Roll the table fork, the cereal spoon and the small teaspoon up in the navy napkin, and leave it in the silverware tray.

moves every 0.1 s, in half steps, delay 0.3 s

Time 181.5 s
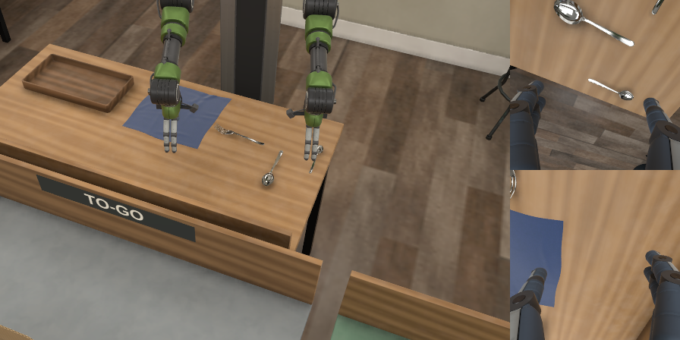C547 R446799571500600500496500400126t500425646i512574647m488574647e449712634 L556799566500600500504500600126t500575645i512426647m488426647e559712630

R500498504 L500498504
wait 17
R501496502t500501500i500499500m500499500 L501496502t500499500i500501500m500501500
R507496496496496498500t500509500i500491500m500491500 L504494495497504502500t500491500i500509500m500509500
R515496491492490495500t500512500i500488500m500488500 L509492488491510505500t500488500i500512500m500512500
R528496480487480494500t500511500i500489500m500489500 L516490476486520508500t500489500i500511500m500511500
R540496470483472492500t500510499i500490499m500490499 L522486468482530509500t500489500i500511500m500511500
R549494465479466489500t500511500i500489500m500489500 L528480462480536510500t500489500i500511500m500511500
R553492465478464488500t500511500i500489500m500489500 L532478464482540509500t500489500i500511500m500511500
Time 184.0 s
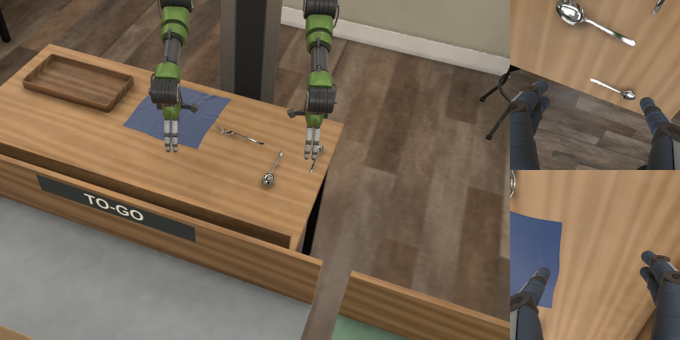C547 R447799570501600499497499400121t500430646i512568647m488568647e449712634 L557799565499600499505501600122t500570646i512431647m488431647e559713630

R554490469479462489500t500512500i500488500m500488500 L535476469485540509500t500489500i500511500m500511500
R556488473481462488500t500511498i500489497m500489497 L535474474486542508500t500489498i500511497m500511497
R555488478482460490500t500511494i500489493m500489493 L538470481487542506500t500489494i500511493m500511493
R557486482485460491500t500512488i500488487m500488487 L540470485489544505500t500488489i500512488m500512488
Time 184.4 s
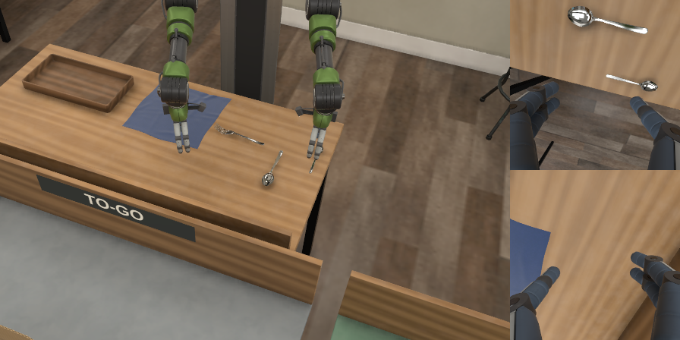C547 R454798564507599489514488402094t500444646i512555647m488555647e452713635 L561796558492599489523512597094t500556646i512445647m488445647e562713631

R557486486486460492500t500512485i500488486m500488486 L542468488492544502500t500487485i500512486m500512486
R557484486486460492500t500511489i500489490m500489490 L546468491494544501500t500489489i500511490m500511490
R558484490486458492500t500511494i500490495m500490495 L546468495494544499500t500489494i500511495m500511495
R557482493486458492500t500510498i500491499m500491499 L548468498496544498500t500490498i500510499m500510499
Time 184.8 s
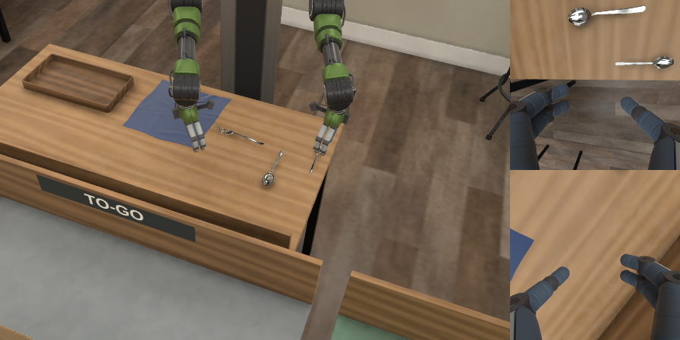C547 R466796558519596481539475411061t500460640i512538640m488538640e456714637 L568791553483597484549522584063t500541641i512461641m488461641e565715632

R556482496489458493500t500506498i500496499m500496499 L550466502500544496500t500494497i500504498m500504498
R554484500490458495500t500503500i500497500m500497500 L554466507501544494500t500497500i500503500m500503500
R555484501490458495500t500505498i500496499m500496499 L557464509502544492500t500495498i500504499m500504499
R553484505491458496500t500510495i500492497m500492497 L559466513502544492500t500490495i500508497m500508497
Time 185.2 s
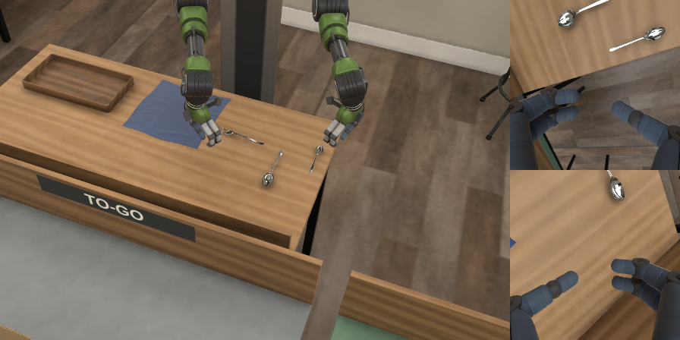C547 R477794555529593479559465427035t500473630i512526631m488526631e460716638 L576786551478597487570525567036t500527630i512474631m488474631e568715633

R554482507491458496500t500502500i500498500m500498500 L561464514505544490500t500498499i500502499m500502499
R552482508491458496500t500498502i500501501m500501501 L564464517507542489500t500502502i500499501m500499501
R550482509492458498500 L565460518509542488500
R548482510490458499500 L567460522510542487500
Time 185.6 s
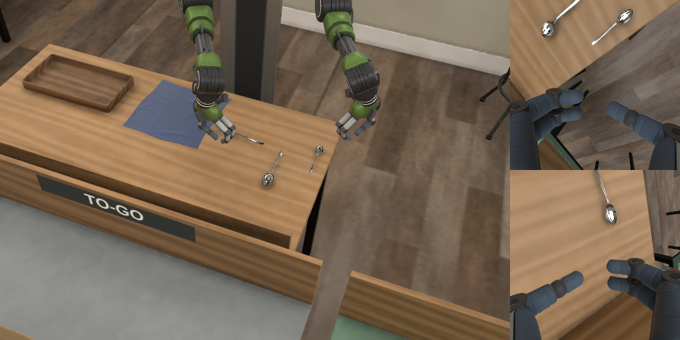C547 R487791555537591482574459447024t500480627i512520630m488520630e463716640 L587780552479598494587521545024t500520628i512480630m488480630e570716634

R548482513490456499500 L570458525512540485500
R546482514491456501500 L568460526514538484500
R543484516491458501500 L556466522510530487500
R543484516494458501500 L539474518508522490500
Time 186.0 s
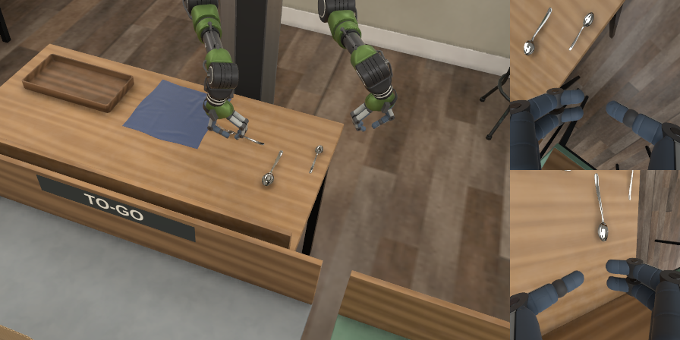C547 R495789556541590487584457467025t500478629i512521630m488521630e467717641 L597774555485599502596515524026t500522629i512479630m488479630e573717635

R541484517492458502500 L521484511506512494500
R540482515492456502500
R538484519492456502500
R537484517490458504500
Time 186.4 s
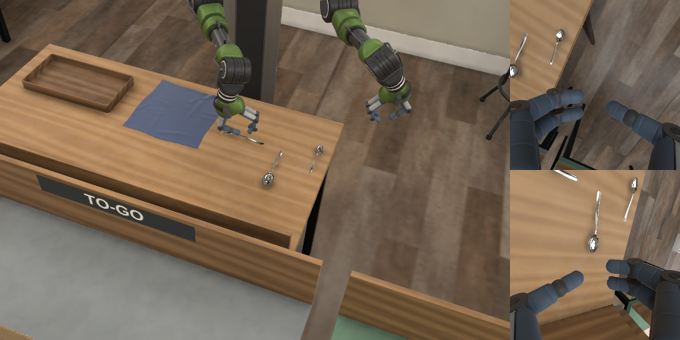C547 R505786559544590495590456496026t500478629i512521631m488521631e470718643 L610767559495599512600505502026t500522630i512479631m488479631e575717637

R535484518490458504500
R535482518491458505500
R534482517491458505500 L498498504
R532484518490458506500
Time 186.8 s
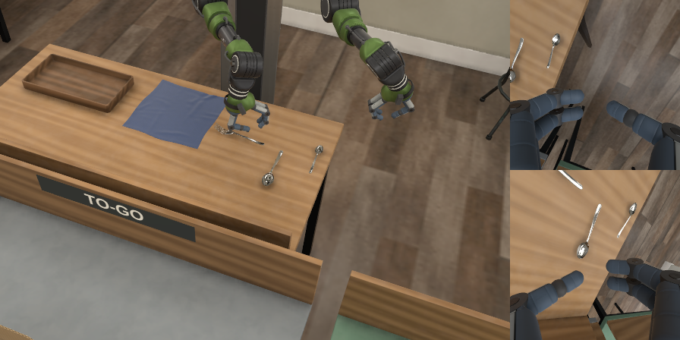C547 R512783561542591502588458523026t500478629i512521631m488521631e473719645 L611767560497599514600504500026t500522630i512479631m488479631e576717636

R531484516490458506500
R529484517491458508500
R528482515489458509500
R527482517489460509500
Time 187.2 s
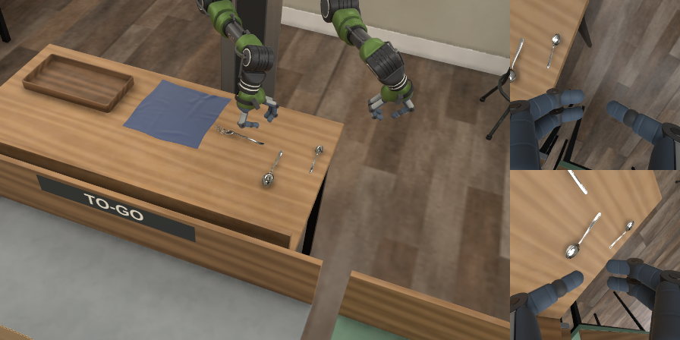C547 R519780564538592508580463547026t500478629i512521631m488521631e476719647 L611767560497599514600504500026t500522630i512479631m488479631e576717637

R526482515489460509500
R526482515490460511500
R525482513488458512500
R525480513488460512500
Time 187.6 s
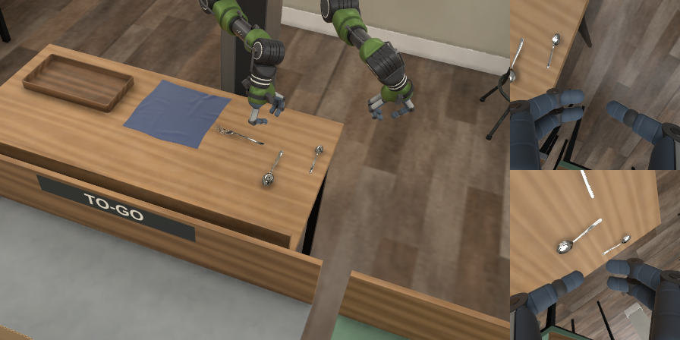C547 R523778566531594511568470566026t500478629i512521631m488521631e478720650 L611767560497599514600504500026t500522630i512479631m488479631e576717637

R523480511487460513500
R522480512487460513500
R521478511487460513500
R521478511488462515500
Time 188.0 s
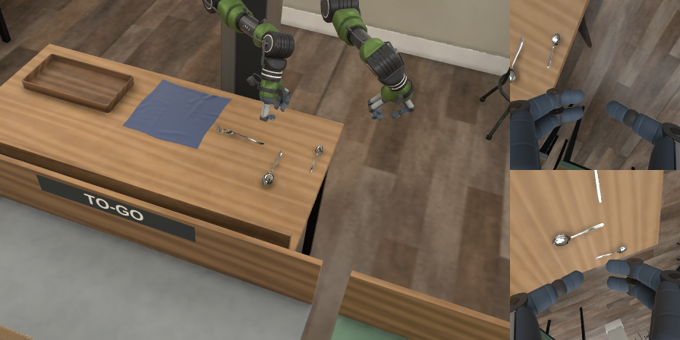C547 R529774569520597511548480585026t500478629i512521631m488521631e481721652 L611767560497599514600504500026t500522630i512479631m488479631e575717637

R522476510486462516500
R521478508486464516500
R519480507488470512500
R510484505491480508500
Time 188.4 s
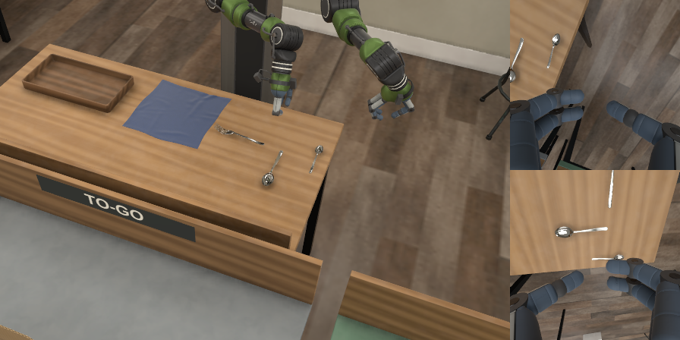C547 R533771570510599507527491596026t500478629i512521631m488521631e483722655 L611767560497599514600504500026t500522630i512479631m488479631e575717637

hold
R499496503498496501500
hold
hold
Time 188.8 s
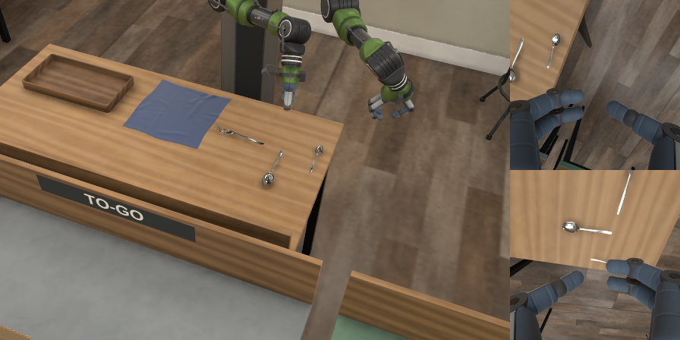C547 R536767571501600500509500600026t500478629i512521631m488521631e485722657 L611767560496599514600504500026t500522630i512479631m488479631e575717637

hold
hold
R498496504 L498496504
R496496505 L496496505
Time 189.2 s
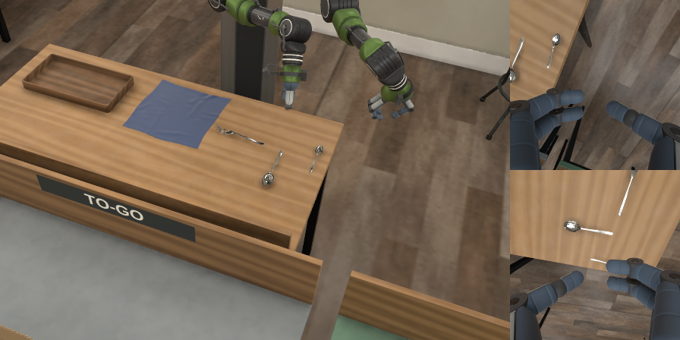C547 R536767571500600500507500600026t500478629i512521631m488521631e485722657 L611767560497599514600504500026t500522630i512479631m488479631e575717636

L496496505
L496496505
R498498504
hold
hold
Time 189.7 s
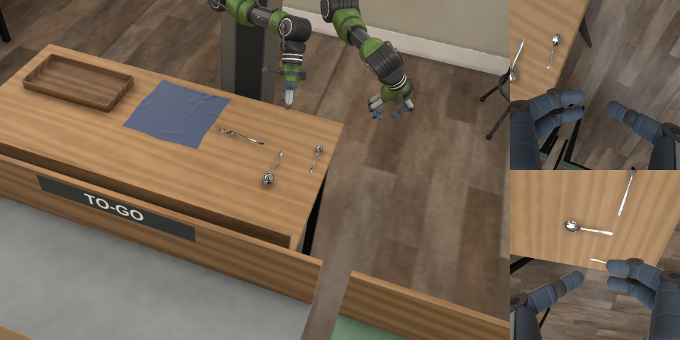C547 R536767571500600500507500600026t500478629i512521631m488521631e485722657 L611767560497599514600504500026t500522630i512479631m488479631e575717637

R499502503 L499500503
R497510502e502508496 L499510503e501508497
R497524502e502524496 L498524504e501524497
R497538502e502540496 L497538502e501540497
R499552503e502548496 L497550502e501546497
R498562501e501550497 L498560501e501548497
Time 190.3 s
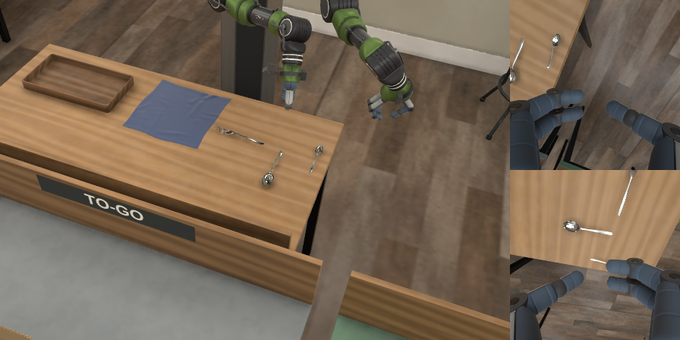C547 R536767571500600500507500600026t500478629i512521631m488521631e485723658 L611767560497599514600504500026t500522630i512479631m488479631e575718637

R498558501e501548497 L498558501e501548497
R497552502e501548497 L499552503e501548497
R498548504e502548496 L498546504e501548497
R498548504e502548496 L498546504e501548497
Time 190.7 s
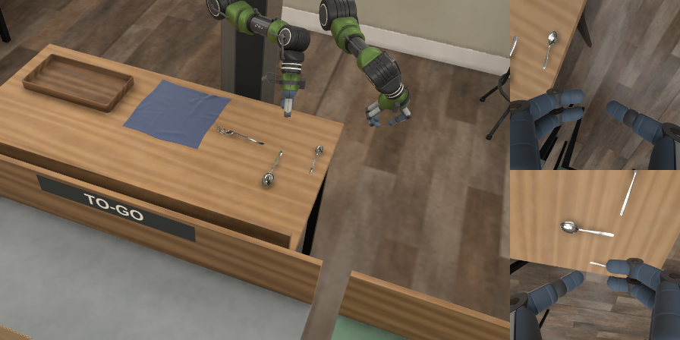C547 R536775571500600500507500600026t500478629i512521631m488521631e485731658 L611775560497599514600504500026t500522630i512479631m488479631e575726637

R499548503e502548496 L498548504e501548497
R499546503e502548496 L498548501e500548496
R498548501e502548496 L498548501e501548497
R497548502e501548497 L498548501e501548497
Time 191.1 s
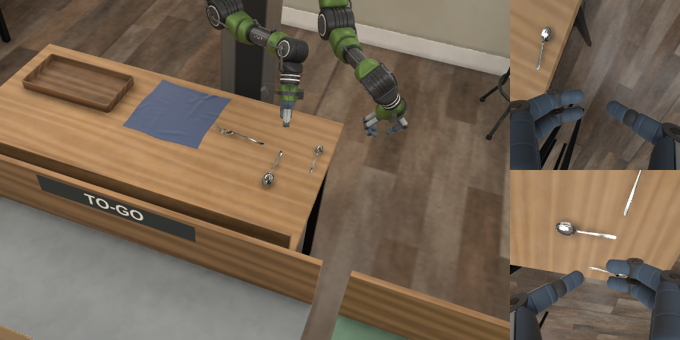C547 R536786571500600500507500600026t500478629i512521631m488521631e484740658 L611786560496599514600504500026t500522630i512479631m488479631e575735637

R497548502e501548497 L498546504e501548497
R498548504e501548497 L498546504e501548497
R499546503e502548496 L498544504e501548497
R499538503e502548496 L498538501e501546494
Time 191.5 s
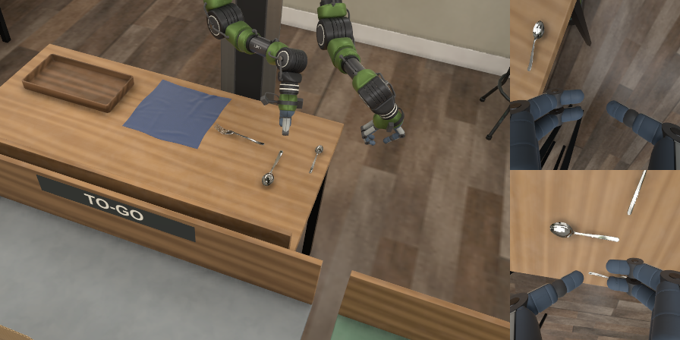C547 R536795571500600500507500600026t500478629i512521631m488521631e485749658 L611795560497599514600504500026t500522630i512479631m488479631e575744637

R498526501e502536496 L498526501e501536494
hold
hold
hold
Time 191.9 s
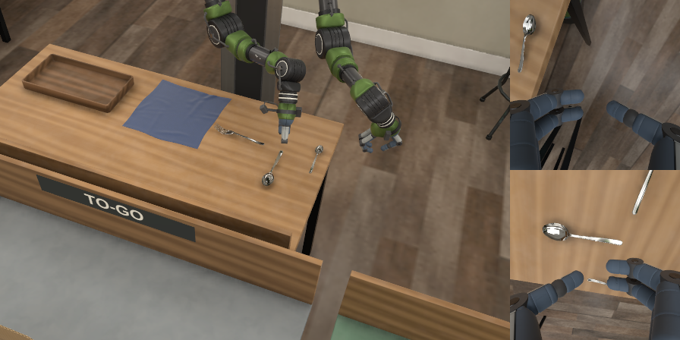C547 R536804572500600500507500600026t500478629i512521631m488521631e485758658 L611804560497599514600504500026t500522630i512479631m488479631e575754637

hold
hold
hold
B495500494
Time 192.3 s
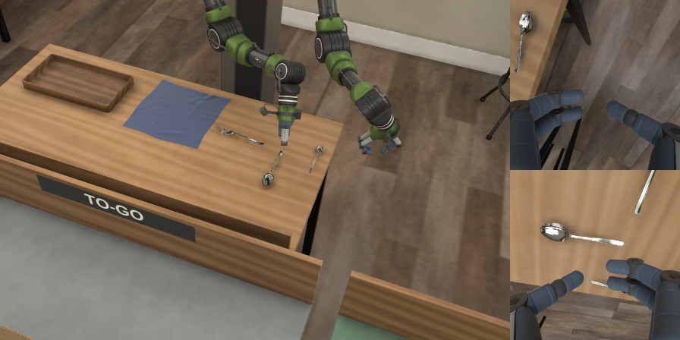C547 R536805571500600500507500600026t500478629i512521631m488521631e485761657 L611805560497599514600504500026t500522630i512479631m488479631e575756637

B484501480
B471502463
B459503448
B451504439
